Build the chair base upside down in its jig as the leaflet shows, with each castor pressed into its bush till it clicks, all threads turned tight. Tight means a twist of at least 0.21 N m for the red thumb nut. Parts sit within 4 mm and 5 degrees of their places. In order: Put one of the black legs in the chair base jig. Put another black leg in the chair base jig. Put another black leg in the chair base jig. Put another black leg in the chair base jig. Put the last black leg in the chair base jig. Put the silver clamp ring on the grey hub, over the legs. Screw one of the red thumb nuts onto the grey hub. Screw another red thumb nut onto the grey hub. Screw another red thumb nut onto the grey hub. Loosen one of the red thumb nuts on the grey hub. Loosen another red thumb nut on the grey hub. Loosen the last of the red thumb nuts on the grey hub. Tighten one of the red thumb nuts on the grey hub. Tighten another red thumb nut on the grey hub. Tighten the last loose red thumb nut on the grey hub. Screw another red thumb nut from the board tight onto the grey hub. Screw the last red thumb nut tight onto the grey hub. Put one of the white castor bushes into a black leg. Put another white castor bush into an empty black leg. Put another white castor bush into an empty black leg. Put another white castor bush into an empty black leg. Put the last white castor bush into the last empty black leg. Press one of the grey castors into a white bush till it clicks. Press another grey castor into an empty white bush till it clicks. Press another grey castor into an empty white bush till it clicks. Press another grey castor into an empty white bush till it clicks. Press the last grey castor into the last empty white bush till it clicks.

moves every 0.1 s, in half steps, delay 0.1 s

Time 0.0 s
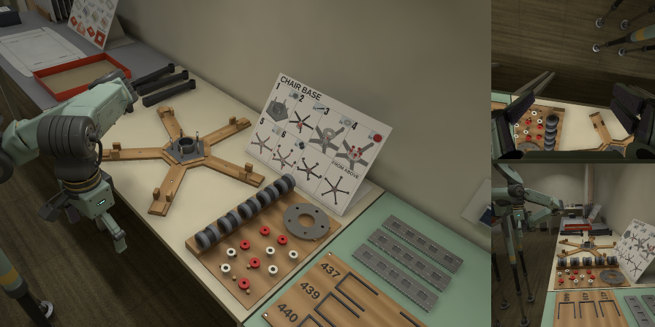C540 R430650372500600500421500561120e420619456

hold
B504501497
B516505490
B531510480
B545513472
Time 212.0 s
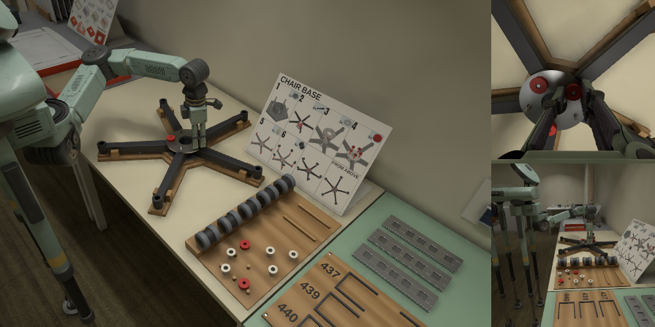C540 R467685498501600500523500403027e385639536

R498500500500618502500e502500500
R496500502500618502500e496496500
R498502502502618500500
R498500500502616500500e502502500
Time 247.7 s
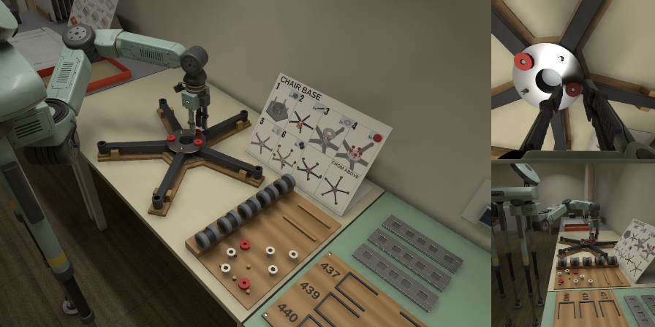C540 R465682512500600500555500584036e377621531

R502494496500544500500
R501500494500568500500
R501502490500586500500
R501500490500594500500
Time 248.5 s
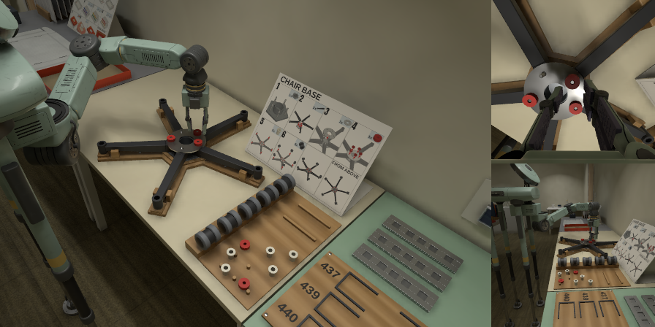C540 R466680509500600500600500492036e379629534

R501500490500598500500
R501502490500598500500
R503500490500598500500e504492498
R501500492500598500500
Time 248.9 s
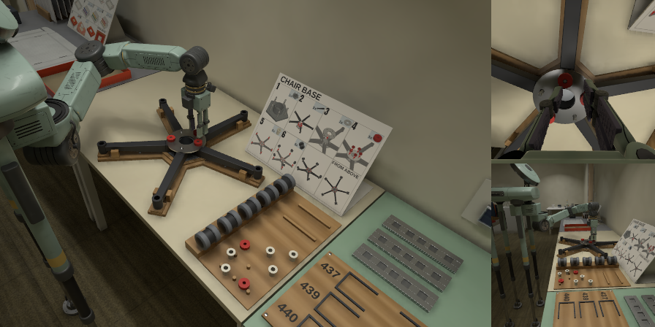C540 R466680507500600500577500436036e381635535

R501498492500598500500
R501502490500598500500e504498500
R501502490500600500500e504492498
R501498490500598500500e504506502
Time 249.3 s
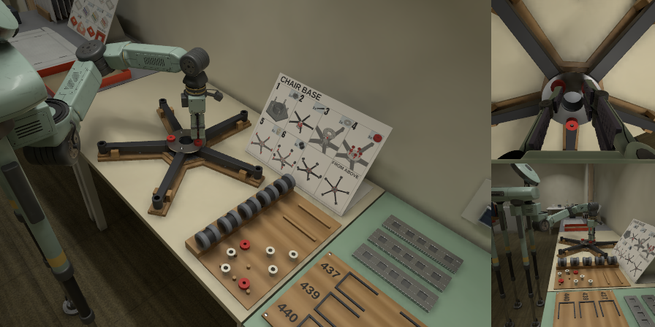C540 R466680505500600500508500400036e382635535

R503500490500598500500e506494497
R503500490500600500500e504492498
R501500490500600500500
R501500490500600500500e504506502
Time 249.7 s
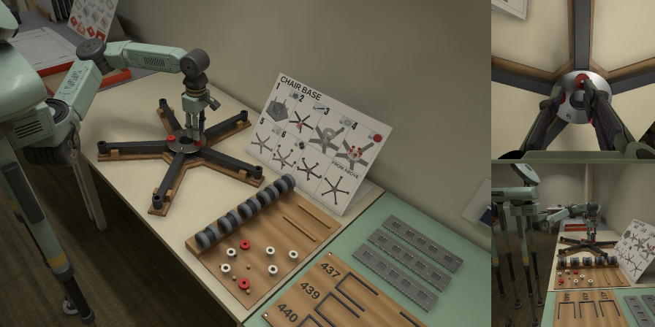C540 R466680503500600500442500419036e383633535

R501500490500598500500e502492498
R501498490500598500500e504500500
R501500492500598500500e504500500
R501502492500598500500e504494498
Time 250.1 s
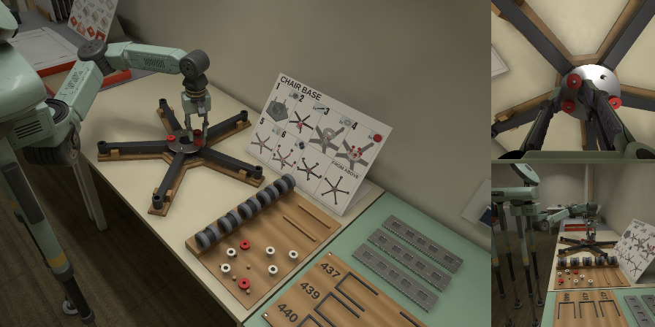C540 R467680501500600500403500475036e384634535

R501500490500600500500e506500499
R501500490500598500500e508508501
R501500490500596500500e504494498
R501500492500584500500e504494498
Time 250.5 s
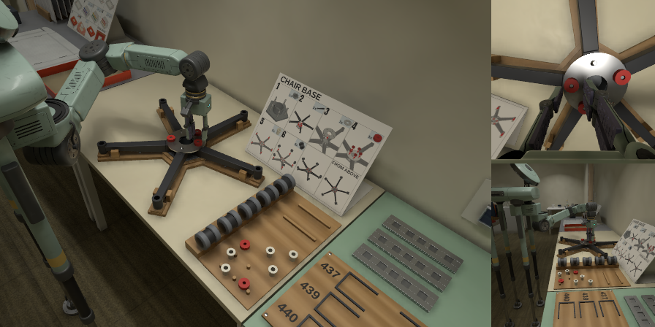C540 R467680499500600500406500535036e385635535

R501502494500566500500
R502510496500542500500
R500520496500520500500
R500526498500508500500
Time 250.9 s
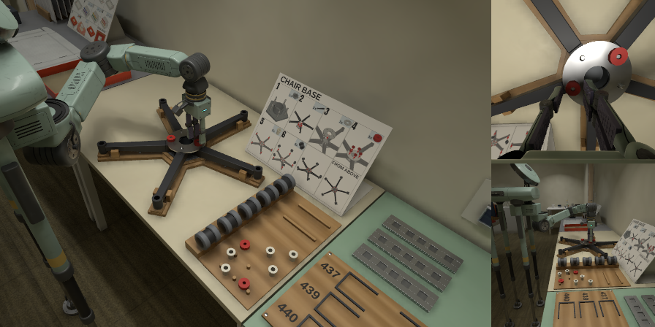C540 R467682498500600500435500576036e386635535

R500524500
R500516502
hold
hold
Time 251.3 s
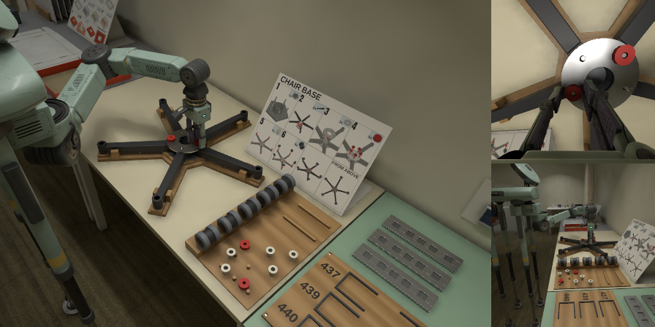C540 R467686498500600500437500577036e386638535

hold
R500500500500500500464
hold
hold
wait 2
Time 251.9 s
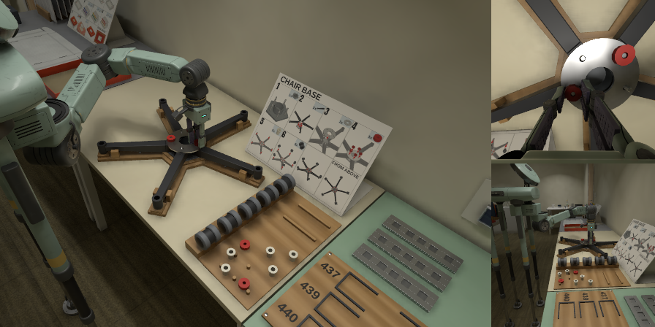C540 R467686498500600500437500577027e386638535

hold
hold
hold
R500500500500496500500
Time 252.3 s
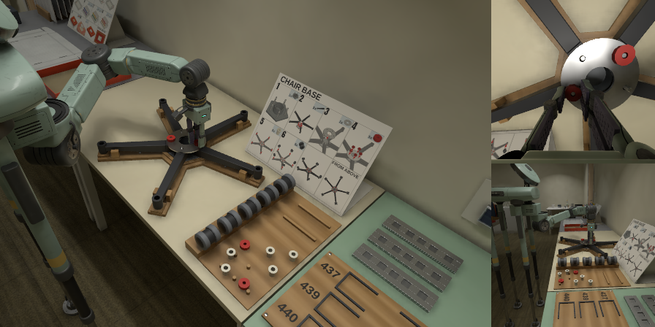C540 R467686498500600500437500577026e386638535

R500500500500488500500
R500500500500480500500
R500500500500474500500
R500500498500470500500
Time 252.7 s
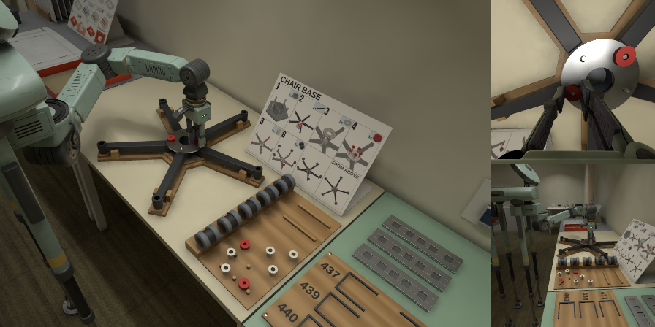C540 R467686498500600500433500574026e385637535

R500500498500466500500
R500500500500468500500
R500500502500466500500
R500500500500468500500
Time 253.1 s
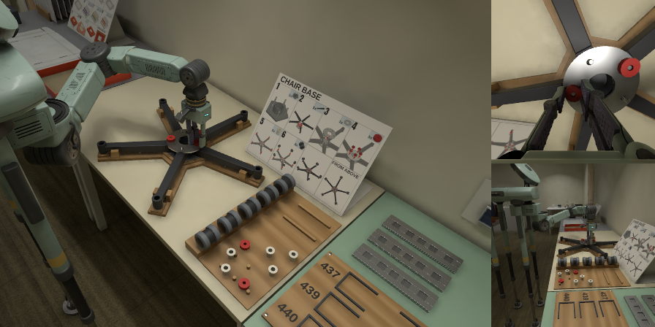C540 R467686498500600500419500559026e385636535

R500500500500468500500
R498500500500468500500
R498500500500466502500
R498500500498466502500
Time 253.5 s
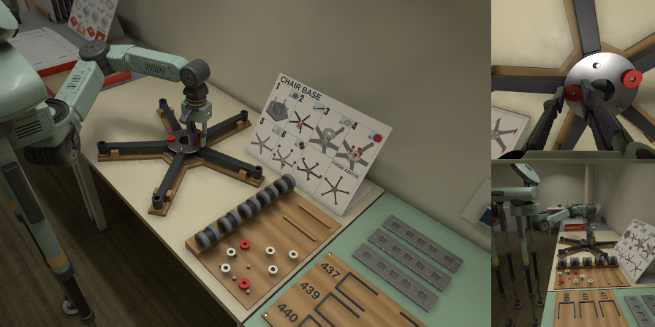C540 R467686498501600500410500544026e385634535

R498500498498468500500
R498500498500468500500
R498500498500470500500
R498500498500474502500
